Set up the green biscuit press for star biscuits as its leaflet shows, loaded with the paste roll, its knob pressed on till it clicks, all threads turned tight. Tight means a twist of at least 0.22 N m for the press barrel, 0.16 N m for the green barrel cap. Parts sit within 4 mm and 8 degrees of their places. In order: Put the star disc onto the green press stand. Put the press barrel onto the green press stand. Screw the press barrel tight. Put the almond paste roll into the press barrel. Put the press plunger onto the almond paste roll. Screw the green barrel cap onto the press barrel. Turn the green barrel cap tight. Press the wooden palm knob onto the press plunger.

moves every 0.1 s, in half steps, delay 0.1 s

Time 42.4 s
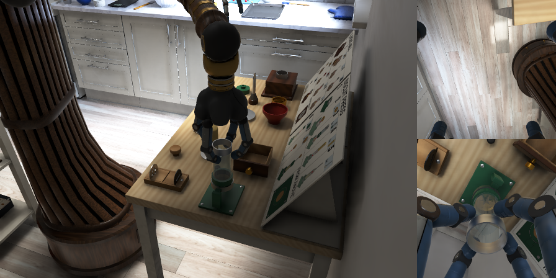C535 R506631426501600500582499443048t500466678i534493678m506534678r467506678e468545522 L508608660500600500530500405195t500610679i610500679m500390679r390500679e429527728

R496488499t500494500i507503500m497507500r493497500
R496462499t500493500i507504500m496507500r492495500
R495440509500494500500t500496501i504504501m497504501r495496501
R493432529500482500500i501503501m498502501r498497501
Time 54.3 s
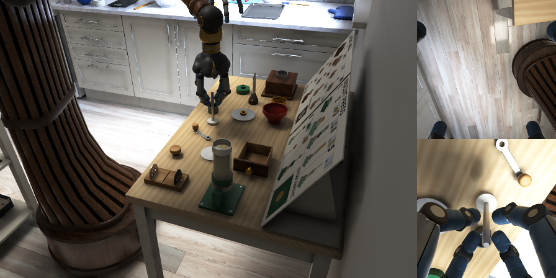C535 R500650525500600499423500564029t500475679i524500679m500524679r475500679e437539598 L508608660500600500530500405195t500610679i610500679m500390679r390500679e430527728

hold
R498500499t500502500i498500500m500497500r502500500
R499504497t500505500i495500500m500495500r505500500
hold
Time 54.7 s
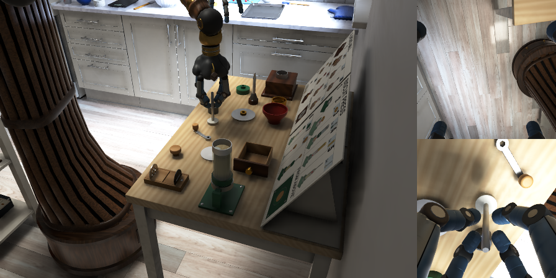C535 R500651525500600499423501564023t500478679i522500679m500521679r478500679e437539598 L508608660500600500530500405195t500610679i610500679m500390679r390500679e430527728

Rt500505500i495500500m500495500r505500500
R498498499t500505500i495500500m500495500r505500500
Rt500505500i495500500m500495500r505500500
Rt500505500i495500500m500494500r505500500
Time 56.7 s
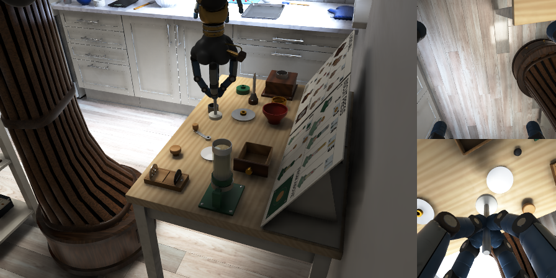C535 R503619482500600500400500499003t500488678i512500678m500511679r489500678e453521569 L508608660500600500530500405195t500610679i610500679m500390679r390500679e429527728

R502454419498464499500
R505454418498464499500
R503454417500464500500
R503456417500464500500
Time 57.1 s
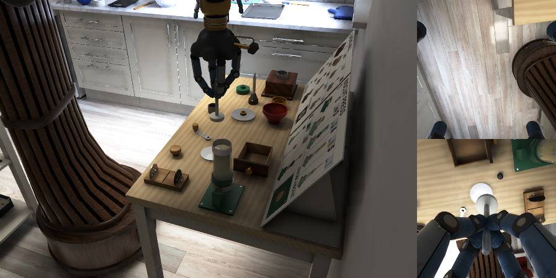C535 R504609464500600500404500472003t500488678i512500678m500511679r489500678e458516555 L508608660500600500530500405195t500610679i610500679m500390679r390500679e429527728

R504458415500466500500
R504458415501466498500
R504460415501464498500
R502464415498464499500
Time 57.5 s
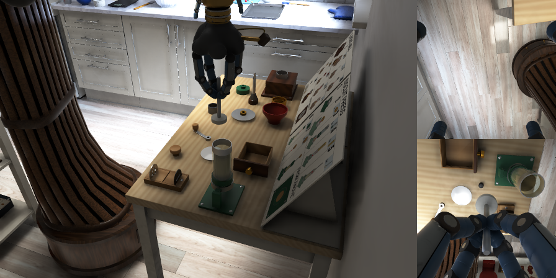C535 R505600446500600500415500447003t500488678i512500678m500511679r489500678e461511538 L508608660500600500530500405195t500610679i610500679m500390679r390500679e429527728

R502470413498464499500
R502482419501468498500
R503498430501472498500
R501516456498480499500t500519487i472499481m501471480r527501481
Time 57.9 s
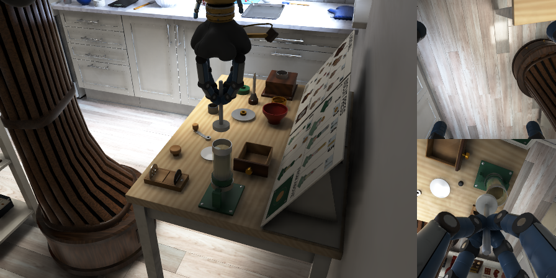C535 R506596428500600500431500427003t500488678i512500678m500511679r489500678e462511522 L508608660500600500530500405195t500610679i610500679m500390679r390500679e429527728

R499526483498488499500
R498518499499494497500
hold
R496498501
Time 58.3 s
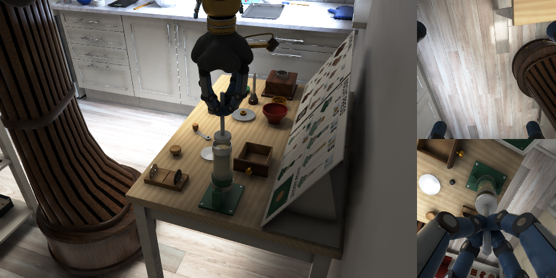C535 R507600426501600500436500423003t500489678i512500678m500512679r489500678e462512520 L508608660500600500530500405195t500610679i610500679m500390679r390500679e429527728

R496498499500500500500
R497502497
R497510497
R496520499
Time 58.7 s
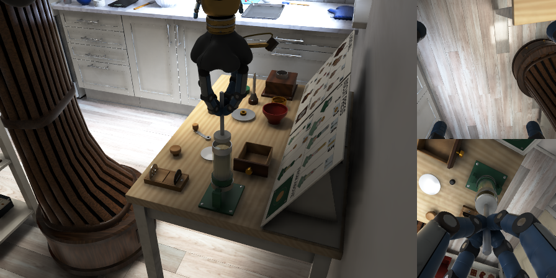C535 R506602426501600500436500423003t500489678i512500678m500512679r489500678e463513520 L508608660500600500530500405195t500610679i610500679m500390679r390500679e429527728

R496522501
R496520501
R498520499
R498522499
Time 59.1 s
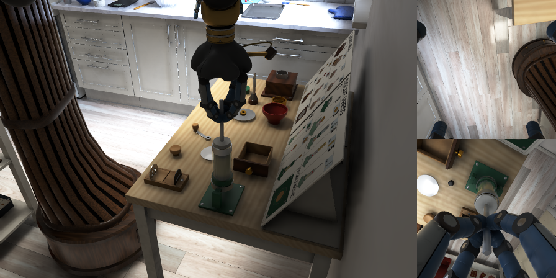C535 R506606426501600500436500423003t500489678i512500678m500512679r489500678e463515520 L508608660500600500530500405195t500610679i610500679m500390679r390500679e429527728

R498526499
R498528499
R496518499
R496504499
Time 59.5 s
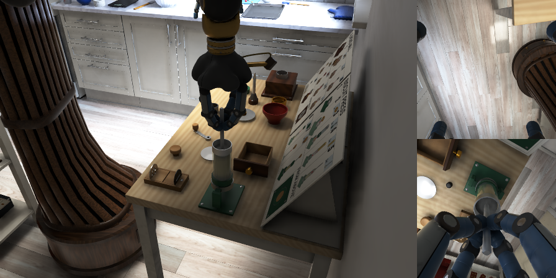C535 R506612426500600500436500423003t500489678i512500678m500512679r489500678e464518520 L508608660500600500530500405195t500610679i610500679m500390679r390500679e429527728

hold
hold
Rt500510495i485499492m501484491r514500492
R499496497t500501500i499500500m500499500r501500500
Rt500499500i501500500m500501500r499500500
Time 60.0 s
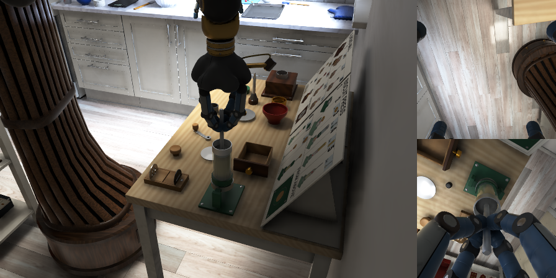C535 R506611426501600500436500423004t500488679i512500679m500512679r488500679e464518520 L508608660500600500530500405195t500610679i610500679m500390679r390500679e429527728

Rt500499499i501500499m500501499r499500499
Rt500498499i501500499m500501499r499500499
R496494499t500498499i502500499m500502499r498500499
R496472499t500491500i509500500m500510500r491500500
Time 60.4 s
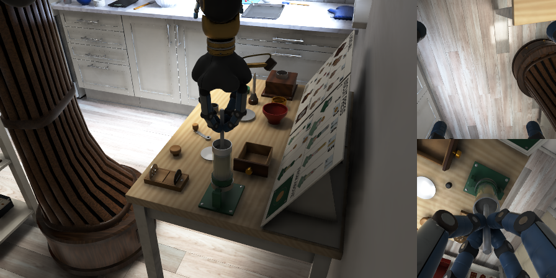C535 R506611426501600500436500423009t500485678i515500679m500514679r486500679e464518520 L508608660500600500530500405195t500610679i610500679m500390679r390500679e429527728

R497448501t500497500i503500500m500504500r497500500
R499422510500496500500t500494500i507500500m500507500r493500500
R500414525502490501500t500491500i509500500m500509500r490500500
R507434559502482501500t500485500i515500500m500515500r485500500e490478545
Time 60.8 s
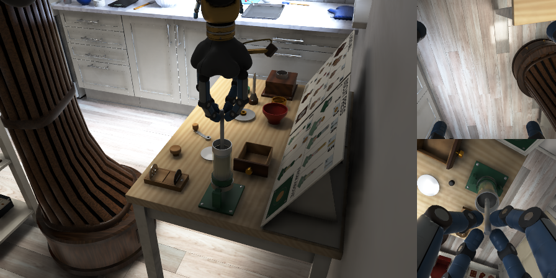C535 R507596429501600500439500421026t500477678i523500678m500523678r478500678e461509522 L508608659500600500530500405195t500610679i610500679m500390679r390500679e429527728

R511470592499478502500t500483501i518500501m500518501r482500501e498512579
R516498608499476502500t500482501i519500501m500519501r481500501e497522591
R518512610500476500500t500483500i518500500m500518500r482500500e490512585
R515516605500478500500t500489500i512500500r487500500
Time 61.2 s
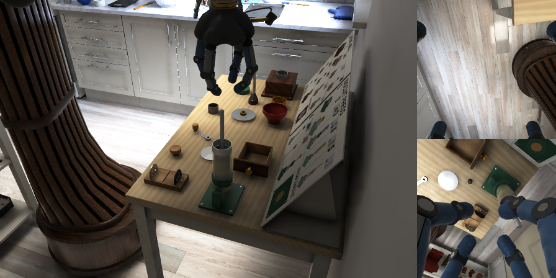C535 R510593448501600499452500412065t500457679i541500679m500542679r459500679e459510542 L508608660500600500530500405195t500610679i610500679m500390679r390500679e429528728

R512518602502478501500
R512520602502476501500t500499500
R513520605499476502500
R515520605499476502500
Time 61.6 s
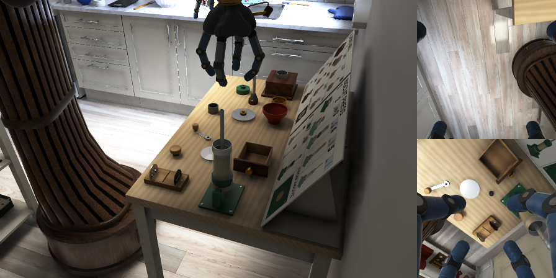C535 R513597471501600500468500405082t500449679i550500679m500551679r449500679e454509559 L508608660500600500530500405195t500610679i610500679m500390679r390500679e429527728

R515520605502476501500
R516520603502476501500
R514518603500478500500
R514518603500478500500
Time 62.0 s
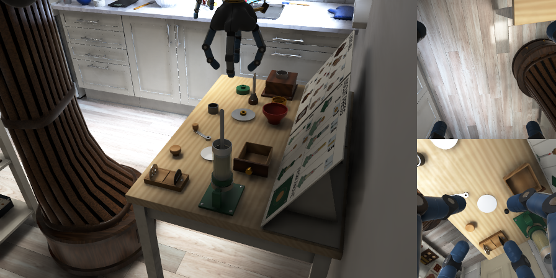C535 R518602495500600499486499401082t500449679i550500679m500551679r449500679e447510573 L508608660500600500530500405195t500610679i610500679m500390679r390500679e429528728

R513518605502476501500
R513520605502476501500
R516520603501476498500e477522545
R515520605501476498500
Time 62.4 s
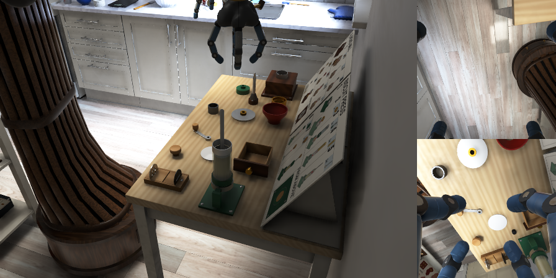C535 R521606518500600499504499400082t500449679i550500679m500551679r449500679e441512584 L508608660500600500530500405195t500610679i610500679m500390679r390500679e429527728

R513518605502478501500
R514518603502478501500
R514518603501476498500
R515520605501476498500
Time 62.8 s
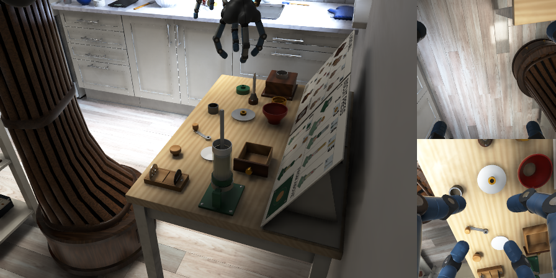C535 R525610542500600499521499402082t500449679i550500679m500551679r449500679e435515593 L508608660500600500530500405195t500610679i610500679m500390679r390500679e430527728

R515518605502476501500
R514520603502478501500
R513526600501478498500
R512540594501476498500
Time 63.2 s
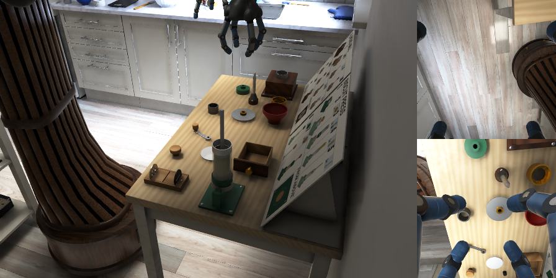C535 R529615566500600499538500408082t500449679i550500679m500551679r449500679e432520598 L508608660500600500530500405195t500610679i610500679m500390679r390500679e430527728

R512554588503476499500
R509574570503476499500
R507590550503476499500
R503600530503476499500
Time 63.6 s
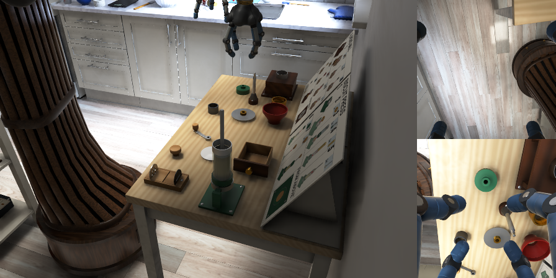C535 R532629584500600499555499416082t500449679i550500679m500551679r449500679e433531600 L508608660500600500530500405195t500610679i610500679m500390679r390500679e430527727

R500604513501478498500
R499598502501480498500
R497584497503482499500
R497560495503488499500
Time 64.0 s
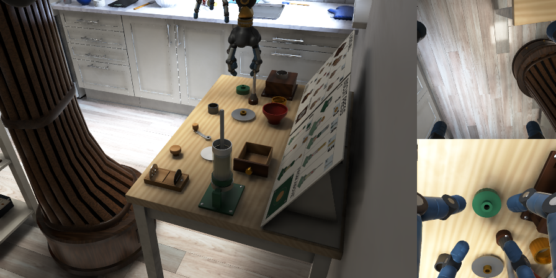C535 R533651587500600499568500426082t500449679i550500679m500551679r449500679e436543599 L508608660500600500530500405195t500610679i610500679m500390679r390500679e430527728

R497540495501494498500
R499516497
R497504497
hold
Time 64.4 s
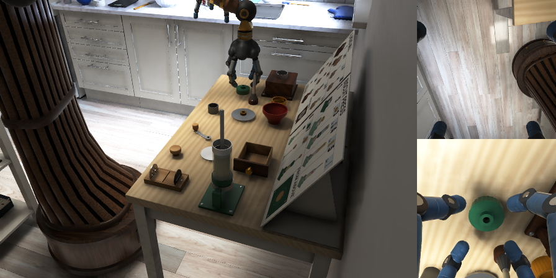C535 R533659587500600499571499429082t500449679i550500679m500551679r449500679e436547598 L508608660500600500530500405195t500610679i610500679m500390679r390500679e430527728

hold
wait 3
R497496497
hold
hold
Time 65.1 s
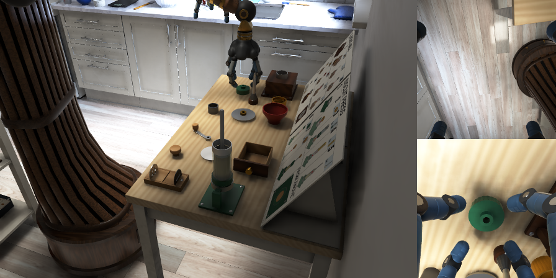C535 R533659587500600500571499429082t500449679i550500679m500551679r449500679e436546598 L508608660500600500530500405195t500610679i610500679m500390679r390500679e430527728

hold
R497518497
R497534497
R499540497
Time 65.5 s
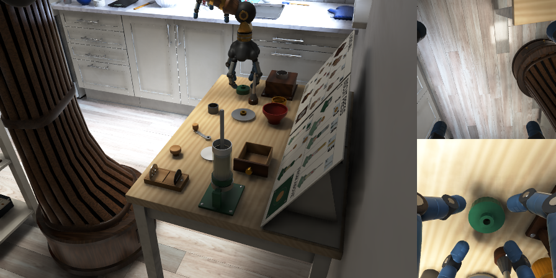C535 R533664587500600499571499429082t500449679i550500679m500551679r449500679e437549598 L508608660500600500530500405195t500610679i610500679m500390679r390500679e430527728

R499534497
R497520497
hold
hold
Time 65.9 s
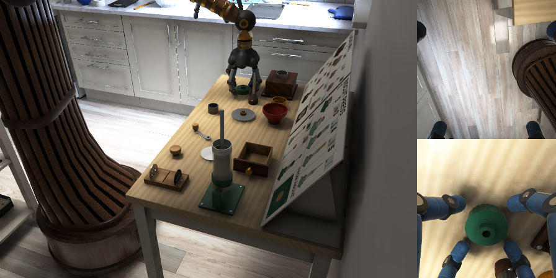C535 R533668587500600499571499429082t500449679i550500679m500551679r449500679e438552597 L508608660500600500530500405195t500610679i610500679m500390679r390500679e430527728

hold
hold
R499500497t500506500i494500500m500495500r505500500
R498502499t500511500i489500500m500489500r511500500
Rt500512500i488500500m500488500r512500500
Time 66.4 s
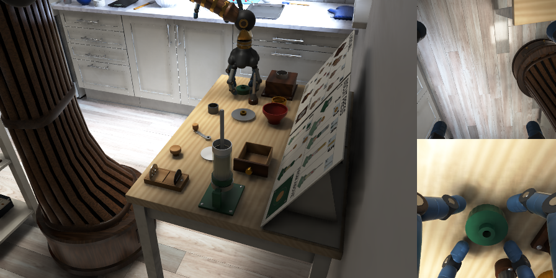C535 R533668587500600500571499429072t500455679i546500679m500546679r453500679e438553597 L508608660500600500530500405195t500610679i610500679m500390679r390500679e430527728

Rt500512500i487500500m500488500r512500500
R497498497t500505500i494500500m500490500r511500500
Ri494500500m500499500r505500500
Rt500506497i491500496m500491496r508500496
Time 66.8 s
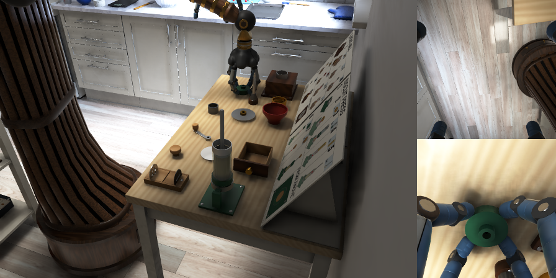C535 R533668587500600500571499429055t500463679i537500680m500538680r463500680e438553597 L508608660500600500530500405195t500610679i610500679m500390679r390500679e430527728

R497496497t500518492i475500488m499476489r522500489
R497474497t500526487i464500479m499464480r535500480
R498444499500502500500t500527486i462500478m500462479r537500479
R498414499500506500500i462500478m500462478r538500478e494462506
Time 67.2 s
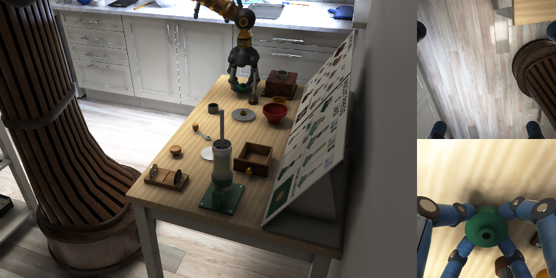C535 R533663587501600500570499429051t500466678i535500678m500536678r464500678e437549598 L508608660500600500530500405195t500610679i610500679m500390679r390500679e430527728

R495396494500510500500t500527486m500462478e491452508
R494390486500512500500i462500478e492444504
R494392473500512500500t500527485i462500477m500461478r538500478e496444499
R492400453499512502500
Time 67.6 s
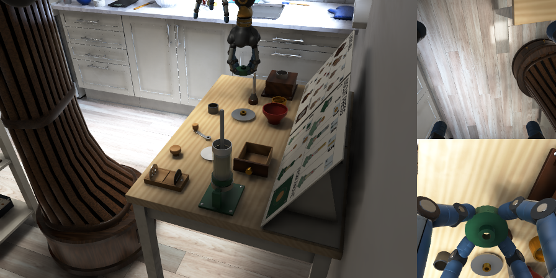C535 R532640584501600500564499423051t500466678i535500678m500536678r464500678e433535601 L508608660500600500530500405195t500610679i610500679m500390679r390500679e430527728

R487412435499510502500
R486430416499510502500i461500477m500460477r539500477
R484444405499512502500t500528485i460499476m500460476r540500476
R482458396500512500500
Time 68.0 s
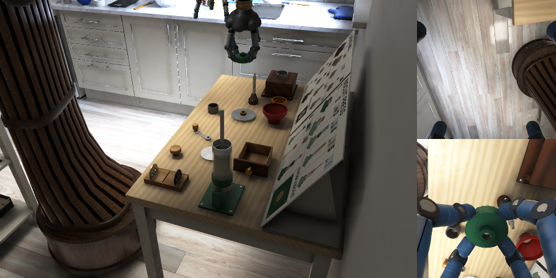C535 R529624567501600500558500418051t500466678i534500678m500536678r464500678e433523598 L508608660500600500530500405195t500610679i610500679m500390679r390500679e430527727

R481468393500512500500
R482470392499512502500
R482472392499510502500
R482472392500510500500
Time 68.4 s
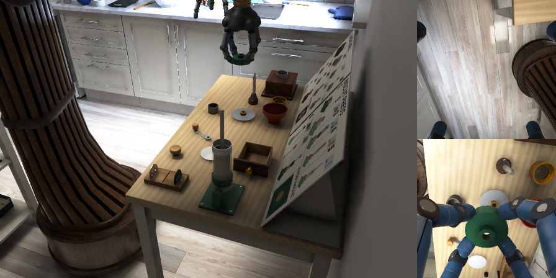C535 R526617544501600500550500414051t500466678i534500678m500536678r464500678e437516591 L508608660500600500530500405195t500610679i610500679m500390679r390500679e430527728

R480472391498512499500
R480472391497512501500
R480472391499512502500e533498456
R481472393500512500500
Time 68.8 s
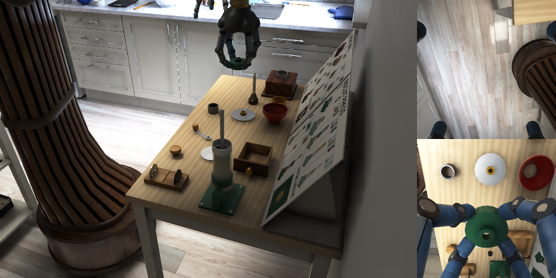C535 R522611520501600500542500409051t500466678i535500678m500536678r464500678e442512583 L508608660500600500530500405195t500610679i610500679m500390679r390500679e430527728

R481472393500510500500
R482472392500510500500
R482472392500512500500
R479472393497512501500
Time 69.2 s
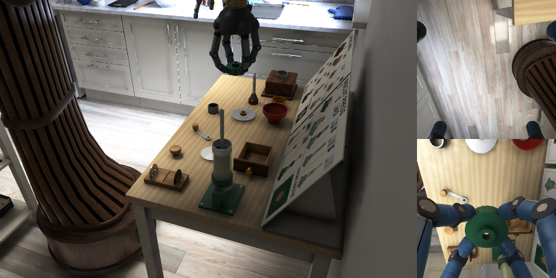C535 R518605494501600500534500406051t500466678i535500678m500536678r464500678e448509571 L508608660500600500530500405195t500610679i610500679m500390679r390500679e429527728

R479472393497512501500
R481472393500512500500
R482472392500510500500
R482472392500510500500
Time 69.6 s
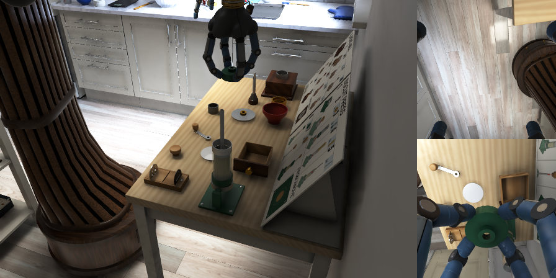C535 R514600474500600500527500404051t500466678i535500678m500536678r464500678e454507556 L508608660500600500530500405195t500610679i610500679m500390679r390500679e429527728

R480474391500512500500
R482474392499512497500
R479472393499512497500
R479472393500510500500e520514416
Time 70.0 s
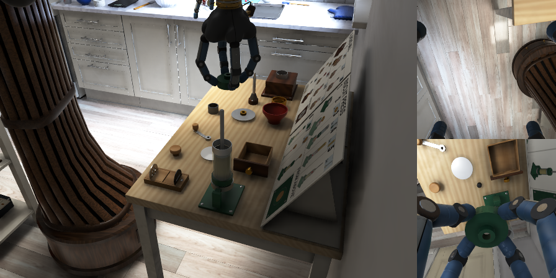C535 R510594450501600500518500402051t500466678i535500678m500536678r464500678e458505539 L508608660500600500530500405195t500610679i610500679m500390679r390500679e429527728

R481478393500510500500
R483488400500510500500
R483496413498510499500
R488512446
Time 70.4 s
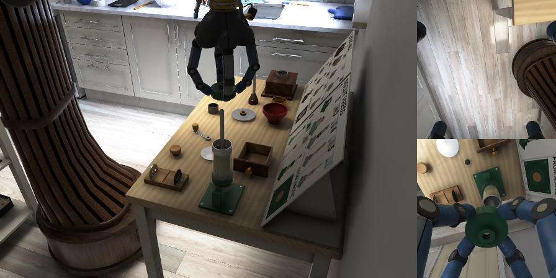C535 R506591427500600500510500400051t500466678i535500678m500536678r464500678e461508522 L508608659500600500530500405195t500610679i610500679m500390679r390500679e429528728

R494522479499504497500
R497516497
hold
hold
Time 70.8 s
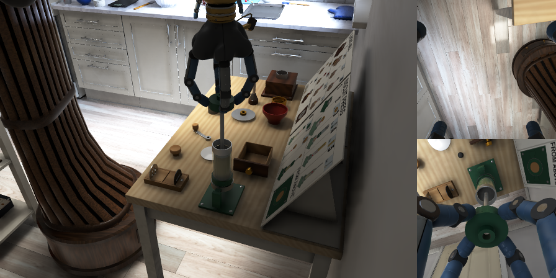C535 R506594426501600500509500400051t500466678i535500678m500536678r464500678e461510520 L508608660500600500530500405195t500610679i610500679m500390679r390500679e429528728

R498498499
hold
hold
hold
R498500499
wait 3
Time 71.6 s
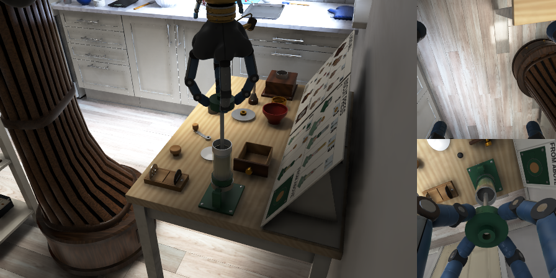C535 R507594426501600499509499400051t500466678i535500678m500536678r464500678e461510520 L508608660500600500530500405195t500610679i610500679m500390679r390500679e429528728

R498510499
R497524501502500501500
R497528501
R498526499
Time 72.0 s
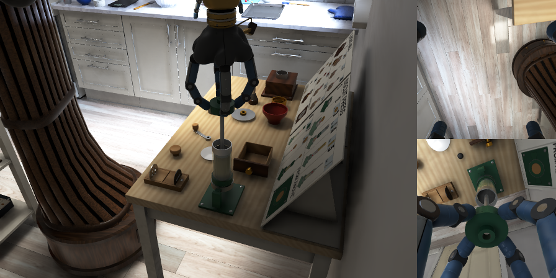C535 R507599427500600500509500400051t500466678i535500678m500536678r464500678e462512520 L508608660500600500530500405195t500610679i610500679m500390679r390500679e429528728

R496524499
R496528499
R496540499
R497552497
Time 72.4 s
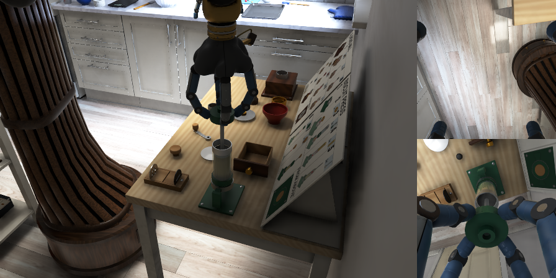C535 R507606427500600500509500400051t500466678i535500678m500536678r464500678e463515519 L508608660500600500530500405195t500610679i610500679m500390679r390500679e429528728

R499560497
R498560499
R498546499
R496530499
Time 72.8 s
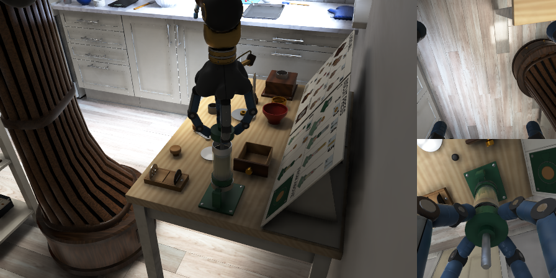C535 R507618426500600500509500400051t500466678i535500678m500536678r464500678e465522518 L508608660500600500530500405195t500610679i610500679m500390679r390500679e429528728

R496518499
R497514501
R498514499
R498516499
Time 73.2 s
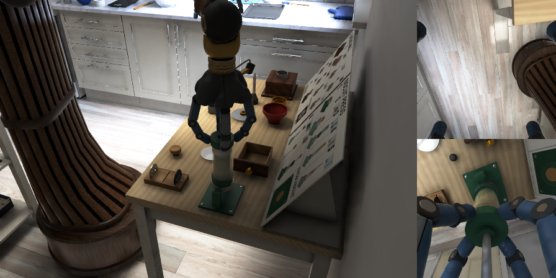C535 R507622426500600500509500400051t500466678i535500678m500536678r464500678e465524518 L508608660500600500530500405195t500610679i610500679m500390679r390500679e429527728

R498516499
R498514499
R496508499
Ri460501476m500460476r540499476
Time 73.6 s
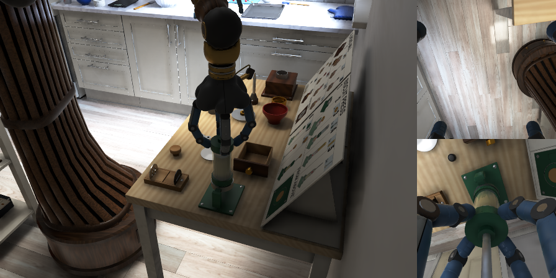C535 R507625426500600500509500400051t500466678i535500678m500536678r464500678e466525518 L508608660500600500530500405195t500610679i610500679m500390679r390500679e429527728

hold
hold
R498504499500514500500
R499504497500534500500e505526506
R499504497500562500500
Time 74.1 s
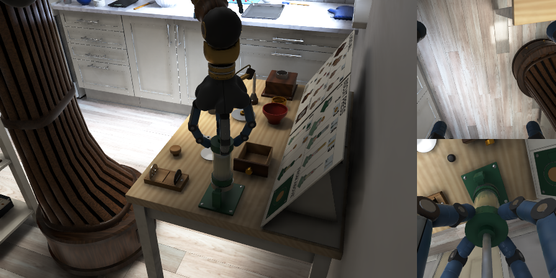C535 R507625426500600500501500400051t500466678i535500678m500536678r464500678e466527519 L508608660500600500530500405195t500610679i610500679m500390679r390500679e429527728

R499504497501586498500
R499504497501596498500
R499504497500596500500e505532504
R499504497500596500500
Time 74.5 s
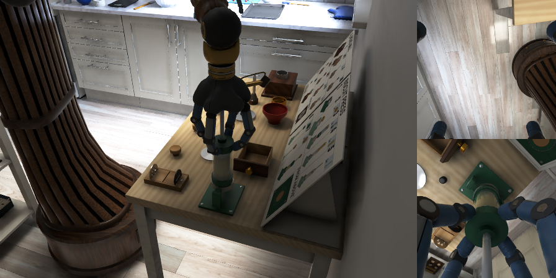C535 R507625426500600500441500419051t500466678i534500678m500536678r464500678e467531520 L508608660500600500530500405195t500610679i610500679m500390679r390500679e429527728

R499504497501598498500
R499504497501598498500
R499504497500598500500
R499504497500598500500
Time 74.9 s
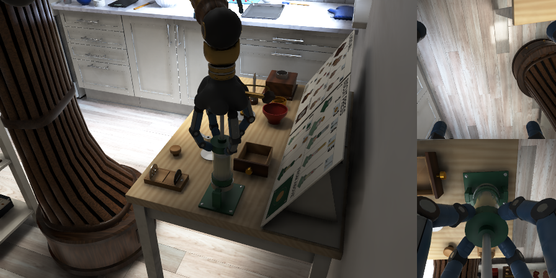C535 R507625426500600500402500479051t500466678i535500678m500536678r464500678e467534521 L508608660500600500530500405195t500610679i610500679m500390679r390500679e429527728

R498504499501596498500
R498504499501596498500
R498504499501598498500
R498504499500598500500
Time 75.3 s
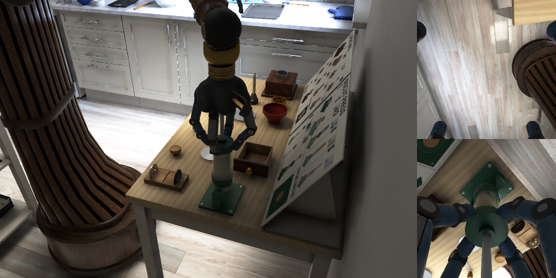C535 R507625426500600500414501550051t500466678i535500678m500536678r464500678e468536521 L508608660500600500530500405195t500610679i610500679m500390679r390500679e429527728

R498504499500596500500
R498504499501596498500
R498504499501598498500
R498504499501598498500
